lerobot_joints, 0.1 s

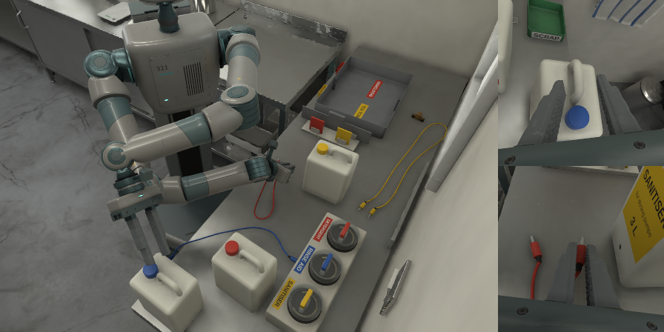R joints 64 0 -81 88 -85 57 -43, 427 297 884, -38 67 -64, 87 50 0, 12. L joints 99 -15 -94 71 -130 90 133, 724 -216 1084, 75 9 -65, 50 -72 48, 44. Torso joints 692. Base. Camera 1197 -150 1899, -62 23 -75, 35 94 0
{"right_j1.pos": 64.1, "right_j2.pos": -0.1, "right_j3.pos": -81.0, "right_j4.pos": 87.9, "right_j5.pos": -84.7, "right_j6.pos": 57.2, "right_j7.pos": -43.4, "right_grip.pos": 10, "left_j1.pos": 98.7, "left_j2.pos": -15.3, "left_j3.pos": -93.5, "left_j4.pos": 71.4, "left_j5.pos": -129.6, "left_j6.pos": 90.5, "left_j7.pos": 133.4, "left_grip.pos": 34, "t1.pos": 692.1, "forward.pos": 0.0, "left.pos": 0.0, "turn_left.pos": 0.0}

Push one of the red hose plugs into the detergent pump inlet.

{"right_j1.pos": 65.2, "right_j2.pos": 3.8, "right_j3.pos": -81.1, "right_j4.pos": 91.4, "right_j5.pos": -91.6, "right_j6.pos": 51.9, "right_j7.pos": -31.2, "right_grip.pos": 0, "left_j1.pos": 98.7, "left_j2.pos": -15.4, "left_j3.pos": -93.5, "left_j4.pos": 71.4, "left_j5.pos": -129.6, "left_j6.pos": 90.5, "left_j7.pos": 133.4, "left_grip.pos": 34, "t1.pos": 692.0, "forward.pos": 0.0, "left.pos": 0.0, "turn_left.pos": 0.0}
